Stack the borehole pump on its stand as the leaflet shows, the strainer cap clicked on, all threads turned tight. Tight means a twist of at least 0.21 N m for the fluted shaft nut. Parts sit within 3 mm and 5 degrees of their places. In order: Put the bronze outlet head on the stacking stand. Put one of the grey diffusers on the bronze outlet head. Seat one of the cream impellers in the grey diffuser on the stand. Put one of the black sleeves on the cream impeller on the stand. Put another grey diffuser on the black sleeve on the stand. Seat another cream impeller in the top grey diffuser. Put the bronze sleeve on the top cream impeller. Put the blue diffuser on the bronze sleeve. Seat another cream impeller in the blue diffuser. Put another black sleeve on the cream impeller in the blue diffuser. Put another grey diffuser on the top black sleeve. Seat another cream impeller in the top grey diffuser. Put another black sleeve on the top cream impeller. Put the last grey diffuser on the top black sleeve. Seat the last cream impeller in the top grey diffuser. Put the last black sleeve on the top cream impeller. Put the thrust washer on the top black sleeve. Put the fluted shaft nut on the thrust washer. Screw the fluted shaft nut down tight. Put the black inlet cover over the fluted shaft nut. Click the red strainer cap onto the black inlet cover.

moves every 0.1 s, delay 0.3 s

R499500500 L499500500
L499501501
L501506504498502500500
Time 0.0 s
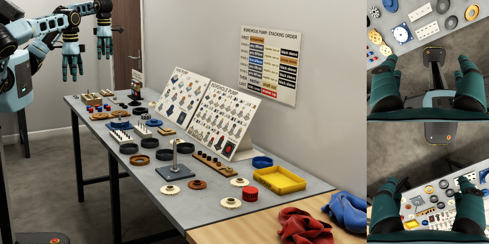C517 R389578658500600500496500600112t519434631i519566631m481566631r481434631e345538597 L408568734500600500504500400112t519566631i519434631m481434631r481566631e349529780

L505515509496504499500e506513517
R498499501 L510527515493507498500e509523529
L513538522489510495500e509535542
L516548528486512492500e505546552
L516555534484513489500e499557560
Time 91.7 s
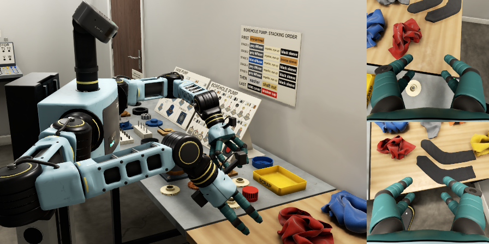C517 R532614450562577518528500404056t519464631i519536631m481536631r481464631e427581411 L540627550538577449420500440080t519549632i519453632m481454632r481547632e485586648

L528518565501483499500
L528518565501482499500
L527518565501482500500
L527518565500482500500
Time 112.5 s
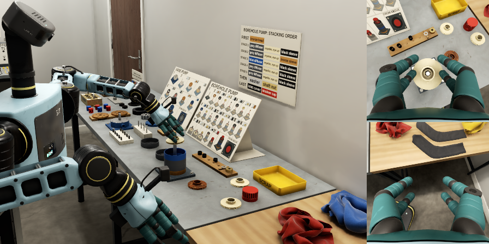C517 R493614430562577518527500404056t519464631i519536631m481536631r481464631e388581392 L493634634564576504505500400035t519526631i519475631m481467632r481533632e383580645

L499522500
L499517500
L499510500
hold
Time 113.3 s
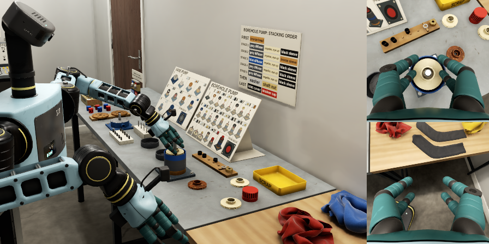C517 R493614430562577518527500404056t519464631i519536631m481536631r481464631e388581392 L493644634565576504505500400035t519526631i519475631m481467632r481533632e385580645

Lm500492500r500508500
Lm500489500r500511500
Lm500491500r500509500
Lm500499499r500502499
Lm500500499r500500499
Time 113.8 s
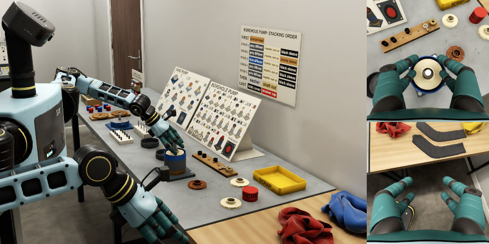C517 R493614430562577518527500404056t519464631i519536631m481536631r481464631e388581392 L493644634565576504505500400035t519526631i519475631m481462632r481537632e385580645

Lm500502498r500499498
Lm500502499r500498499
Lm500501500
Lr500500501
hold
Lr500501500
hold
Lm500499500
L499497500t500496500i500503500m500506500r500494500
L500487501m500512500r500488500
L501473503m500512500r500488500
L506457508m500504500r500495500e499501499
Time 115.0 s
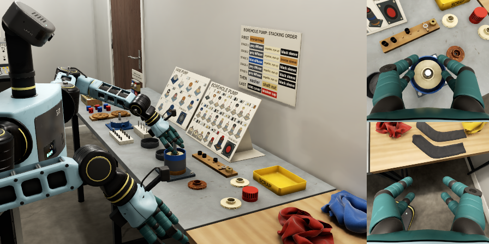C517 R493614430562577518527500404056t519464631i519536631m481536631r481464631e388581392 L493644634565576504505500400035t519526631i519475631m481463631r481537631e385580645

L513449516500499500500t500493498i500512497m500509498r500491498e505504501
L524462528500498500500t500500499i500501500m500504500r500495500
L534485539t500501500m500504500
L539511545500497500500
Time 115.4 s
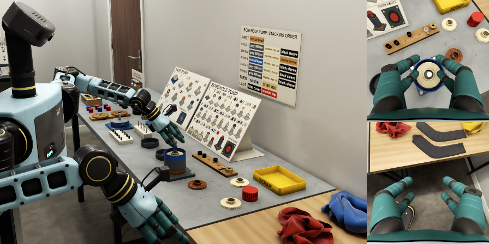C517 R493614430562577518527500404056t519464631i519536631m481536631r481464631e388581392 L495633636564576504506500400025t519521631i519479631m481474631r481526631e385580645

L540529546i500497501
L538541545500497500500t500501500
L536546544501497499500
L535549542501497499500
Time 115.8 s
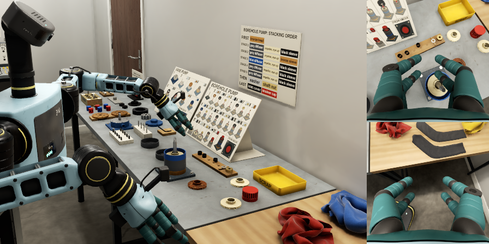C517 R493614430562577518527500404056t519464631i519536631m481536631r481464631e388580392 L507632649564577504508499400026t519521631i519479631m481478631r481522631e395581647

L533549541501497499500
L529544536502497499500
L524536531502497499500
L515523520
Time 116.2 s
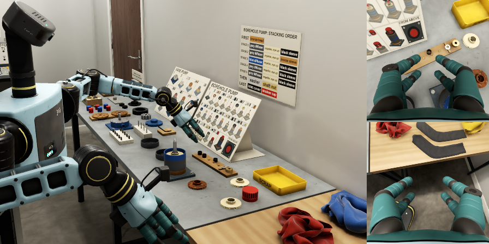C517 R493614430562577518527500404056t519464631i519536631m481536631r481464631e388580392 L517645660564577505510499400027t519522631i519478631m481478631r481522631e411584646

L507512511
hold
hold
hold
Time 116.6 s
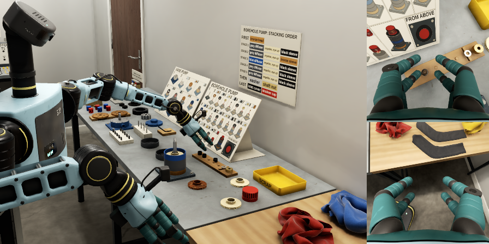C517 R493614431562577518527500404056t519464631i519536631m481536631r481464631e388580392 L525656669564577507512499401027t519522631i519478631m481478631r481522631e421587644

hold
L498503500500503500500
L498505500500507500500
L498507500500511500500
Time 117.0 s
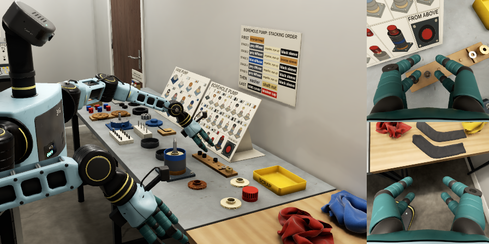C517 R493614430562577518527500404056t519464631i519536631m481536631r481464631e388580392 L525656670564576508512500401027t519522631i519478631m481478631r481522631e421587644

L498508501500513500500
L498510500500511500500
L498511500500508500500
L498512500500505500500
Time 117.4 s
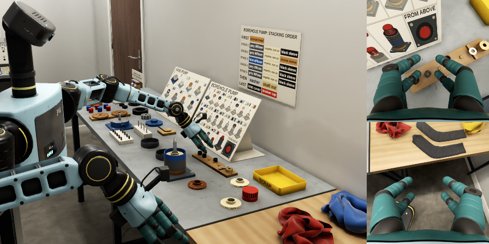C517 R493614430562577518527500404056t519464631i519536631m481536631r481464631e388580392 L525659670564577502503500400027t519522631i519478631m481478631r481522631e423589643

L499511499
L499508500
hold
hold
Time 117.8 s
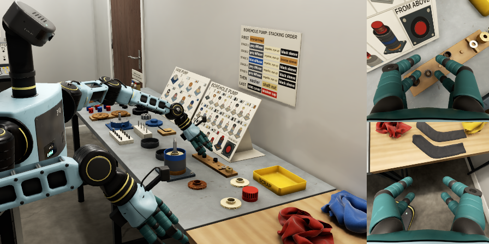C517 R493614431562577518527500404056t519464631i519536631m481536631r481464631e388580392 L525663670564577497495500400027t519522631i519478631m481478631r481522631e425591642

hold
hold
Lm500508500r500492500
L499499499m500512498r500487498
Lm500513497r500487497
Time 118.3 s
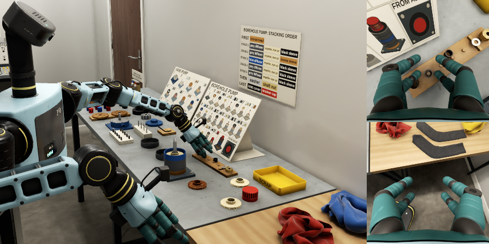C517 R493614430562577518527500404056t519464631i519536631m481536631r481464631e388580392 L525664670564577497495500400027t519522631i519478631m481478631r481522631e425591642

Lm500513496r500487496
Lm500514495r500485494
Lm500514495
hold
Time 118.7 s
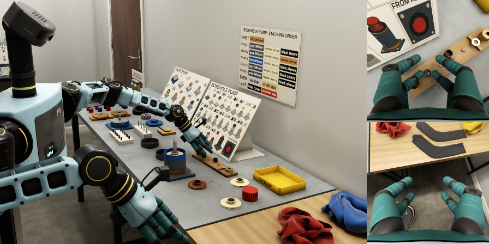C517 R493614430562577518527500404056t519464631i519536631m481536631r481464631e388580392 L525664670564577497495500400027t519522631i519478631m481484631r481515631e425591642

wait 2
L499491500
L498482499
L494470493
L488461486500501500500
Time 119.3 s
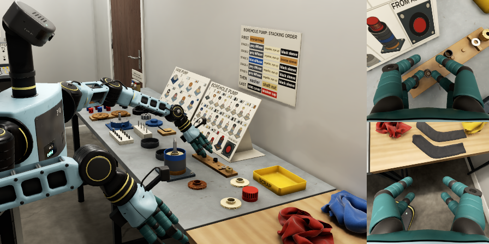C517 R493614431562577518527500404056t519464631i519536631m481536631r481464631e388580392 L525664670564577497495500400027t519522631i519478631m481485631r481515631e425591642

L478456475500502500500
L470454466500503500500
L465454460500503500500
L462454456500503500500
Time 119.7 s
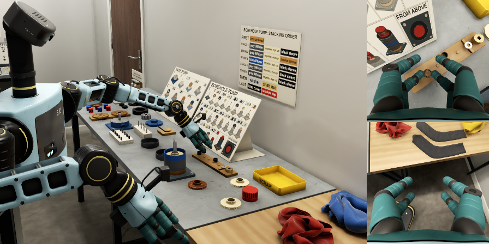C517 R493614431562577518527500404056t519464631i519536631m481536631r481464631e388580392 L523655668564577496495500400027t519522631i519478631m481485631r481515631e418586645

L461455455500504500500e449490502
L460456454499504500500e451492498
L460457454499504500500e455495496
L460461454499504500500
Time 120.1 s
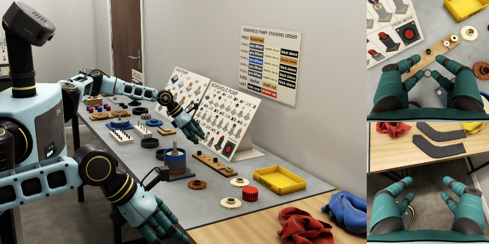C517 R493614431562577518527500404056t519464631i519536631m481536631r481464631e388580392 L512640656564577495492500400027t519522631i519478631m481485631r481515631e401581647

L464473457
L469485463499503500500
L479494475
L488498486
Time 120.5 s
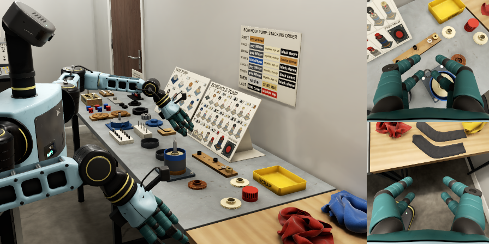C517 R493614430562577518527500404056t519464631i519536631m481536631r481464631e388581392 L500627641564576493489501401027t519522631i519478631m481485631r481515631e387579646

hold
hold
hold
hold
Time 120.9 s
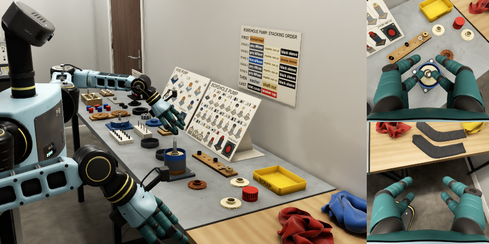C517 R493614430562577518527500404056t519464631i519536631m481536631r481464631e388581392 L494625634564576492487500401027t519522631i519478631m481485631r481515631e382578644

L497506499
L497513499
L497519499
L498520499
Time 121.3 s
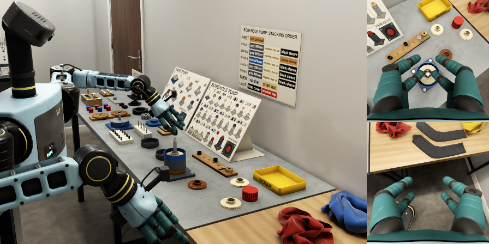C517 R493614430562577518527500404056t519464631i519536631m481536631r481464631e388581392 L493625633564576491486500401027t519522631i519478631m481485631r481515631e382578644

L498521499
L498522500
L498527500e506503501
L498531500e506504502
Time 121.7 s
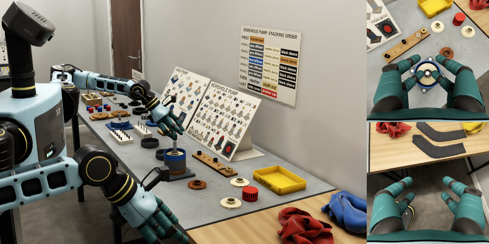C517 R493614430562577518527500404056t519464631i519536631m481536631r481464631e388581392 L493632633564576491486500401027t519522631i519478631m481485631r481515631e382578644

L499528499
L498522499
L498514499
hold
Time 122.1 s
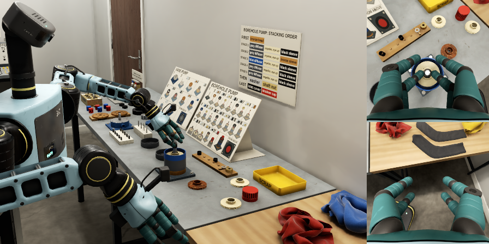C517 R493614430562577518527500404056t519464631i519536631m481536631r481464631e388581392 L493641633564576491486500401027t519522631i519478631m481485631r481514631e384579645

hold
hold
hold
Lm500493500r500509500
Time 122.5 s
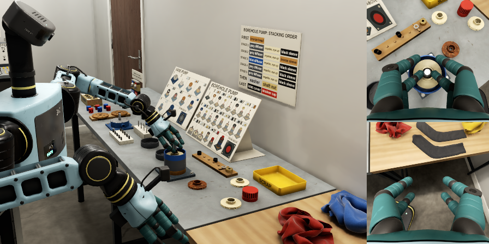C517 R493614430562577518527500404056t519464631i519536631m481536631r481464631e388580392 L493644633564576491486500401027t519522631i519478631m481484631r481514631e385579645

Lm500491500r500508499
L499499500m500492499r500507498
Lm500493499r500508499
Lm500499500r500503501
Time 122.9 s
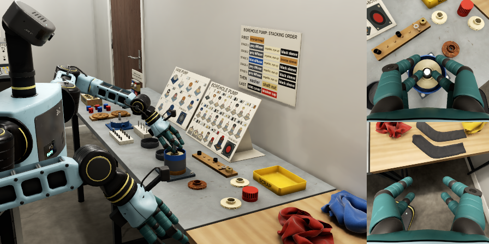C517 R493614430562577518527500404056t519464631i519536631m481536631r481464631e388580392 L493644633564576491486500401027t519522631i519478631m481480631r481518630e385579645

hold
Lm500502501r500499502
Lr500499501
hold
Lm500501500
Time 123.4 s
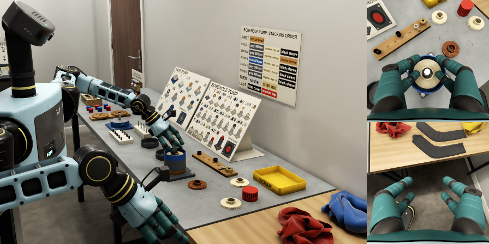C517 R493614430562577518527500404056t519464631i519536631m481536631r481464631e388580392 L493644633564576491486500401027t519522631i519478631m481476631r481523631e385579645

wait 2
L499487500t500512500i500487500m500489500r500511500
L499474501t500524500i500475500m500477500r500523500
L497457504500498500500t500534500i500465500m500466500r500534500
L495448509500496500500
L490451522500490500500i500484499e484500495
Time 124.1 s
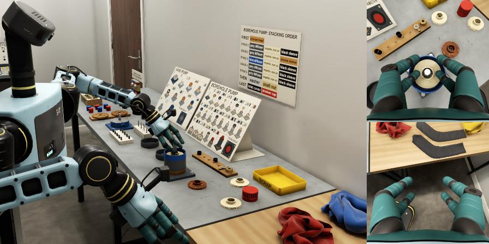C517 R493614430562577518527500404056t519464631i519536631m481536631r481464631e388580392 L493640633564577491487500401058t519538631i519464632m481464632r481536632e384579645

Re500501500 L486461535500484500500
L482477545500479500500e481499493
L480490550500477500500
L479502552500476500500
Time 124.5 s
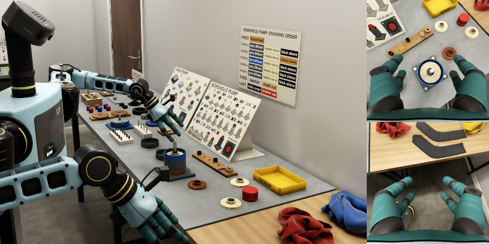C517 R493614430562577518527500404056t519464631i519536631m481536631r481464631e388580392 L491626639564577497495500400098t519558631i519443632m481443632r481557631e379578643

L479511552501476500500
L479518552501475500500
L479522552501475500500e496498498
L478525552500475500500e497501499
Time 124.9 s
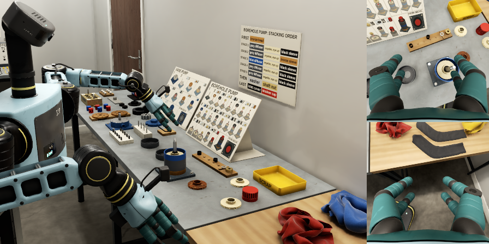C517 R493614430562577518527500404056t519464631i519536631m481536631r481464631e388581392 L485625655563577513521499402099t519558631i519443631m481442632r481558631e374577641

L478527551500476500500e502504501
L478529552500476500500
L478529552501476501500
L479529552501475501500
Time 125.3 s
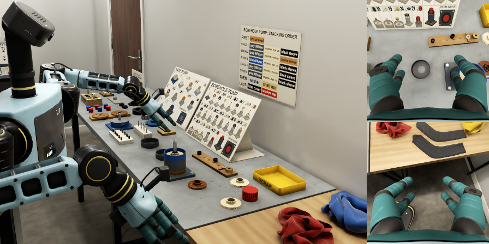C517 R493614430562577518527500404056t519464631i519536631m481536631r481464631e388581392 L477634675556577531549499413099t519558631i519443631m481442632r481558631e373577641

L478529551501475501500
L479529551501475500500e517509507
L478529551501475500500e518510507
L479528551501476500500e520510507
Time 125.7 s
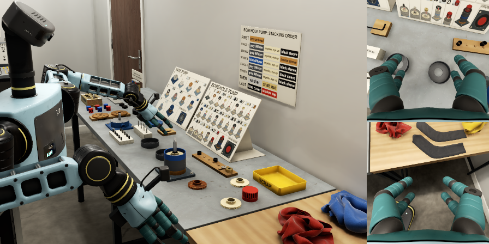C517 R493614430562577518527500404056t519464631i519536631m481536631r481464631e388581392 L471642689547577543568500427099t519558631i519443631m481442632r481558631e376578642

L479527549501477500500e524510508
L482523543501479500500
L485519535501483500500
L490512523501489500500
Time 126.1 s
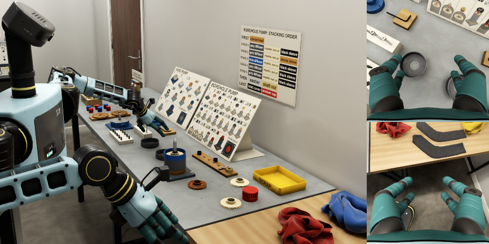C517 R493614431562577518527500404056t519464631i519536631m481536631r481464631e388581392 L465651706534577554585500447099t519558631i519443631m481442632r481558631e382581644

hold
hold
L498500501500499500500
L499499500
